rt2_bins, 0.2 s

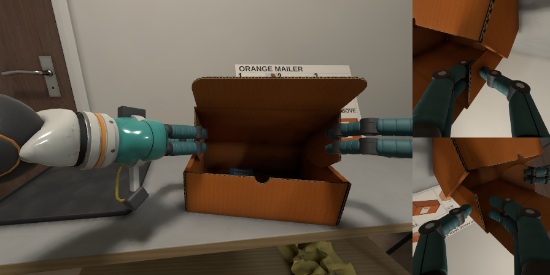R 470 -143 134, 68 67 -30, -57 74 36, 27, tips 0 -24 145, 12 20 147, -12 19 147. L 484 88 117, 83 -49 -28, 43 87 -26, 0, tips 0 6 144, 12 -8 147, -12 -9 147. Base. Head 10 19. Camera 194 16 227, 93 16 -32, 17 -99 0

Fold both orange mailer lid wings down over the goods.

0 126 116 129 115 151 124 197 128 132 129 128 128 128 128 128 128 128 128 128 128 128 128 255 128 129 129 128 128 128 128 128 128 128 128 128 128 128
